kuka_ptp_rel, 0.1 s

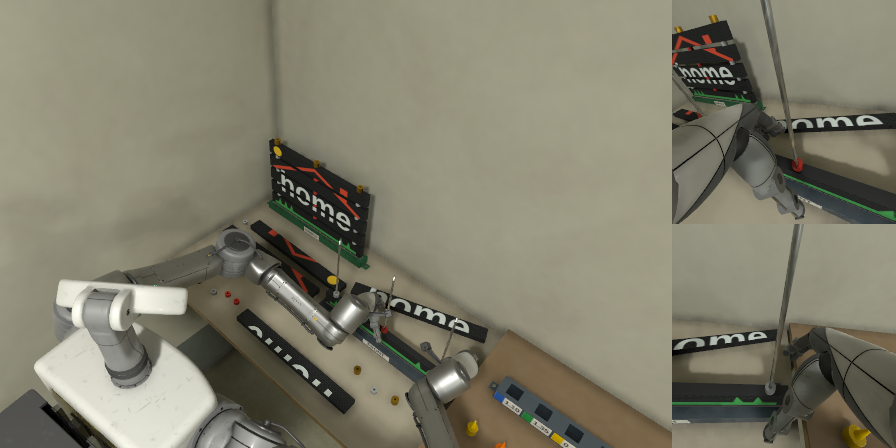R joints 27 81 -45 117 37 -47 96, 631 -415 125, 19 36 -91, 89 -46 0, 104, tips 9 -10 133, 26 112 135, 7 113 135, -11 44 71. L joints 81 8 -87 87 37 -86 142, 658 -198 125, 22 -34 -91, -84 -54 0, 104, tips 9 10 133, 25 -111 135, 7 -113 135, -11 -113 131. Torso joints 702. Base. Camera -131 -519 1270, 62 39 -68, 56 -83 4

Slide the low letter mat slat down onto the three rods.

L: PTP_REL {A1 -0.29, A2 1.26, A3 -0.60, A4 2.82, A5 -0.63, A6 -0.42, A7 -0.82}
L: GRIP(95.5)
L: SET_thumb({thumb_x 0.0, thumb_y -4.0, thumb_z 0.0})
L: SET_index({index_x -0.2, index_y 4.5, index_z 0.2})
L: SET_middle({middle_x 0.0, middle_y 3.0, middle_z 0.0})
L: SET_ring({ring_x 0.0, ring_y 3.0, ring_z 0.0})
